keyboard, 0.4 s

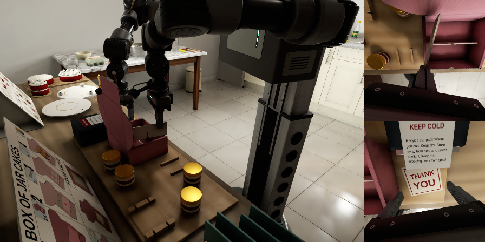R -250 457 914, 0 100 0, -74 0 67, 110. L -71 384 709, 1 100 0, -38 0 93, 2. Base. Camera 528, 1 46 89, 100 -1 0

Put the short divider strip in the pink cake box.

L> a50 f1 w60 q12 x2
